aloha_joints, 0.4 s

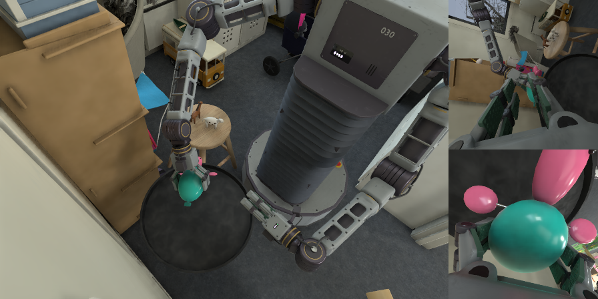R joints 62 47 -93 80 103 -38 -13, 621 -187 618, 19 52 -83, -54 76 35, 101. L joints 19 10 -13 74 -86 86 -148, 558 27 737, -10 -98 -17, -50 19 -84, 28. Torso joints 249. Camera 901 147 1527, -44 -33 -83, -69 72 8
[0.326, 0.178, -0.225, 1.296, -1.502, 1.508, -2.582, 0.25, 1.086, 0.824, -1.632, 1.391, 1.802, -0.662, -0.224, 0.91, 0.249]

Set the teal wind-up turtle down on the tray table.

[0.326, 0.178, -0.226, 1.297, -1.501, 1.508, -2.582, 0.25, 1.196, 0.797, -1.806, 1.434, 1.434, -0.541, 0.394, 0.80, 0.249]
